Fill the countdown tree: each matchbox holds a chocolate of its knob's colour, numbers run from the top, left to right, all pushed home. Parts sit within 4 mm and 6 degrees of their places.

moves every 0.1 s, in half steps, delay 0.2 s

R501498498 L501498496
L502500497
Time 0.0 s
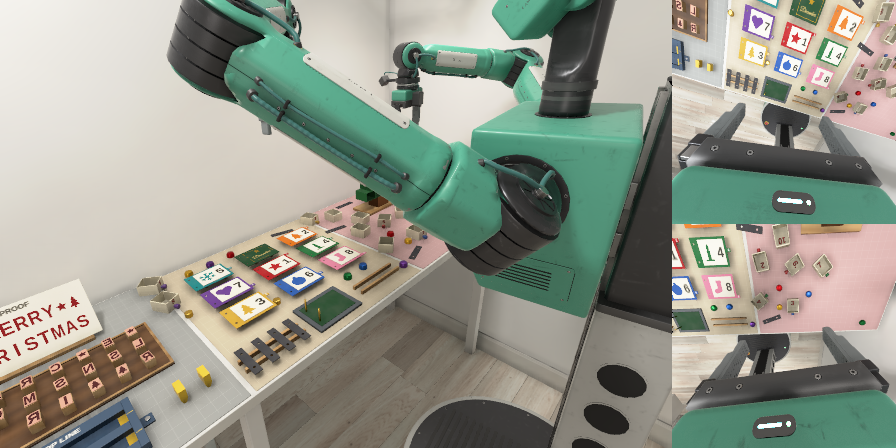C526 R553557528500600500562500579110e643517545 L472535456500600500561500579110e469495363

L506502502502498497500
R501498496 L511506508509494492500
L518510516512492487500
L525512523517488480500
L532512531519482474500
L538510536522478467500e474544495
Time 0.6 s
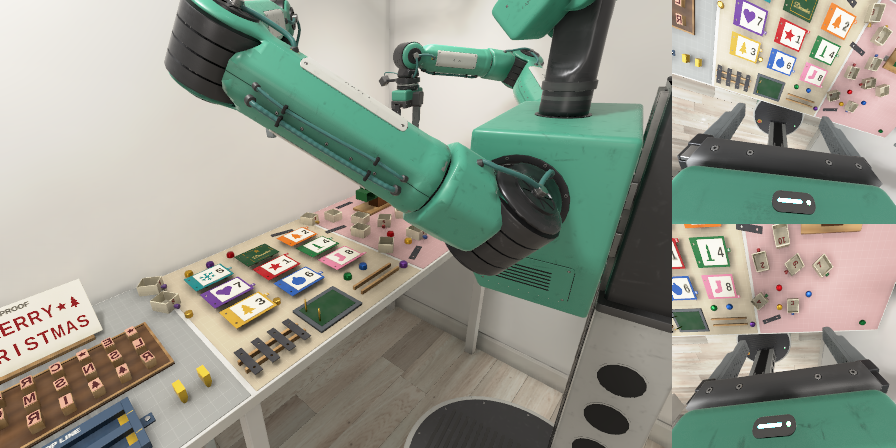C526 R553557528500600500562500578110e643517545 L474537458506600505558493581110e468497363

L544506538525474459500e469554492
L548498540526470452500e468560489
L546486542526464445500e469564487
L542472541525458436500e469570482
L534458538522454427500e469576477
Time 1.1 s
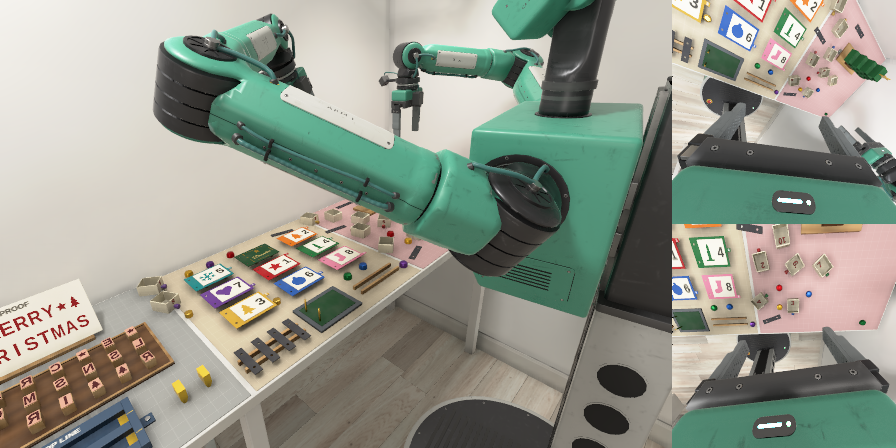C526 R553557528500600500562500579110e643517545 L485539469534589529531460586110e461508360

L522442534519452417500e473580473
L503432527516450407500e476584468
L477422518512450399500e480588463
L452416507508452392500e484590461
L425418494505454385500e489594457
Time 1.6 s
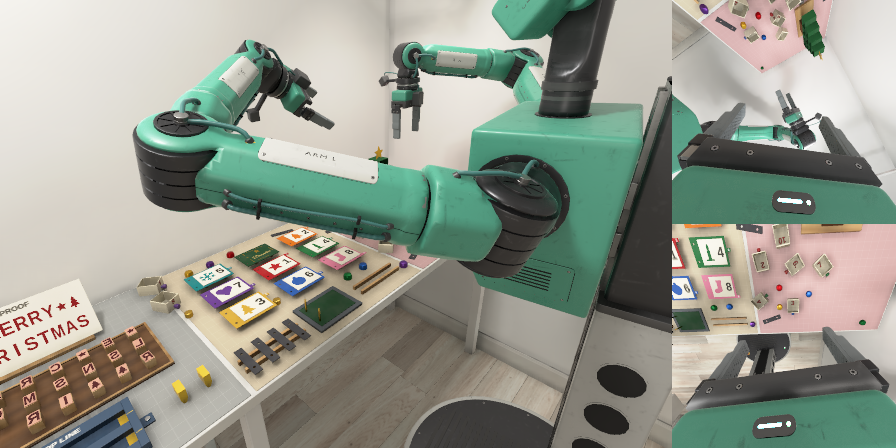C526 R553557528500600500562500578110e643517545 L491525480563537568450453573110e453532351

L397426481503456381500e496590452
L372442465502458375500e500586446
L352460448505462372500e508586442
L341482433506464370500e514580441
L333508420509466370500
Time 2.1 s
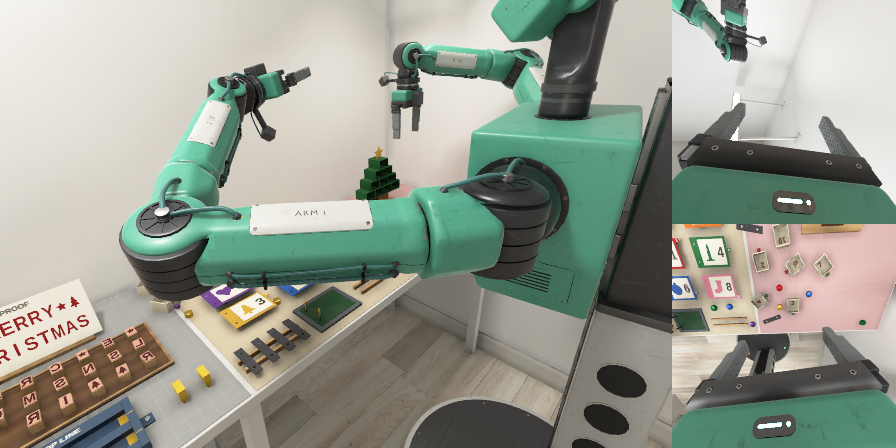C526 R552557528500600500562500578110e643518545 L469507477540481590414527544110e452550340

L334534405515468372500
L342558394518468374500
L357580387520466381500
L377594380523464385500
L398604375525462392500
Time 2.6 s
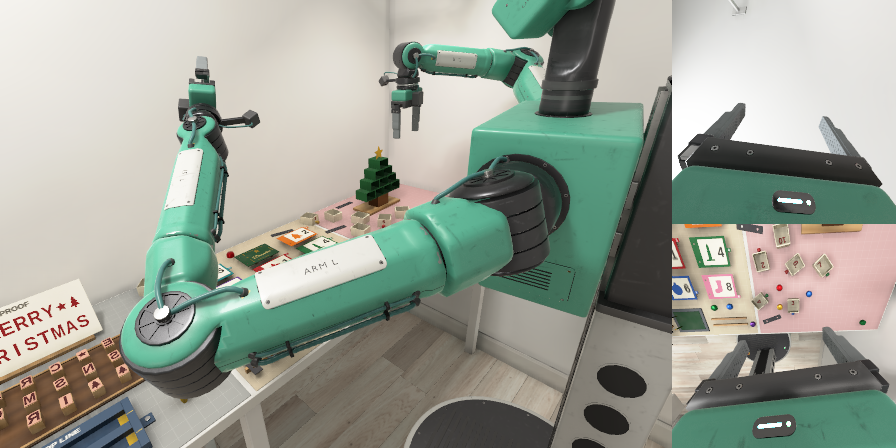C526 R552557528500600500562500579110e643517545 L420515452465466587495594534110e459570317

L421610375525460399500
L444612374524458406500
L466610378523456415500
L485604382521456424500e529502457
L500594388518454431500e527500460
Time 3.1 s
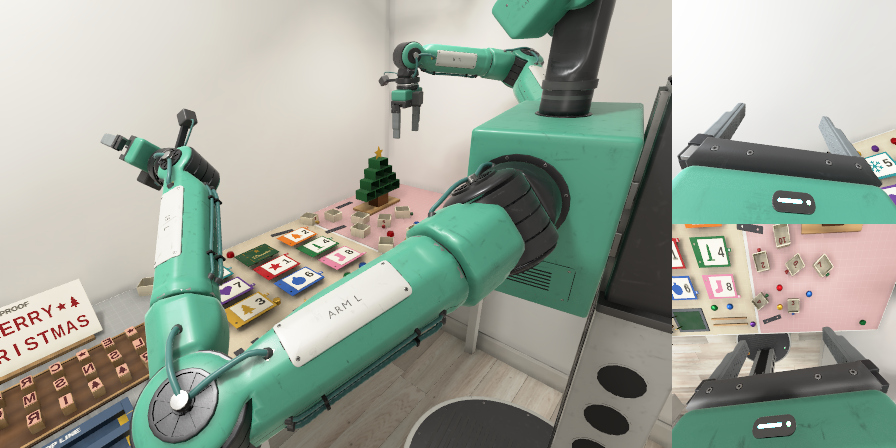C526 R552557528500600500562500579110e643517545 L397544419422507562555555563110e469573300

L513584398515454439500e523494465
L524572406512456447500e520494473
L531564414509460454500e520490473
L534552423507464460500e517488477
L534540433504466468500e512490484
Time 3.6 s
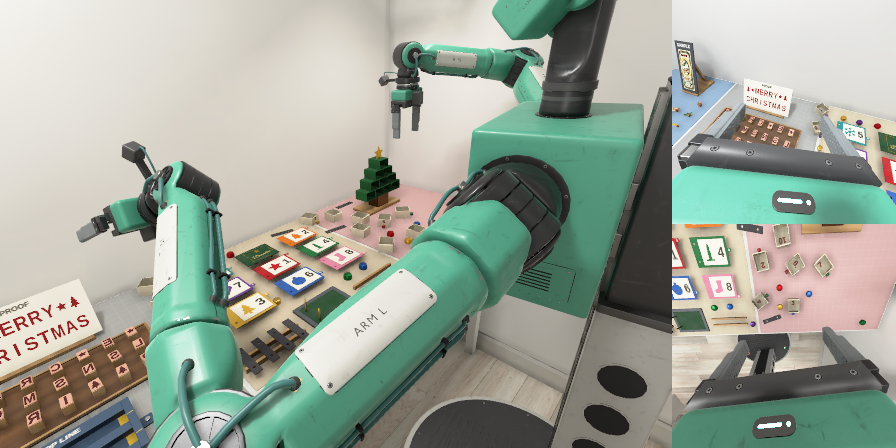C526 R552557528500600500562500579110e643517545 L399568391419548533543512589110e477571289

L531532444502470474500e508496493
L528524456501476478500
L523518465500480483500
L519512474498486489500
L512506484499492494500
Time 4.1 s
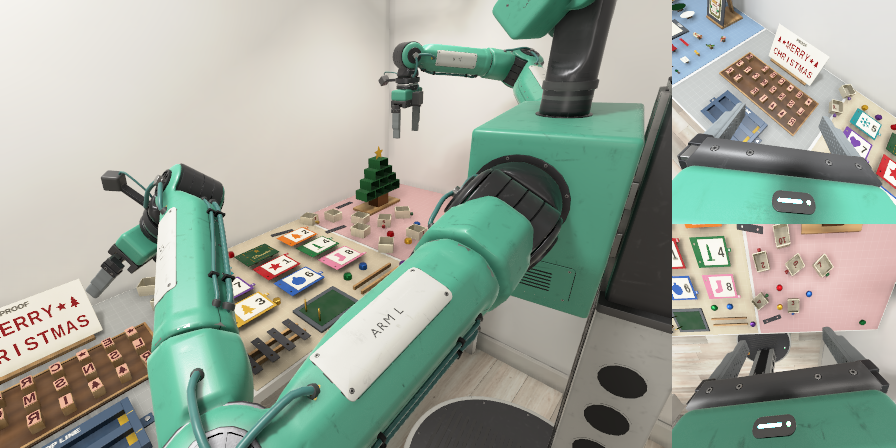C526 R552557528500600500562500579110e643517545 L407578376428568514519500598110e480567285

hold
L504498498
hold
hold
hold
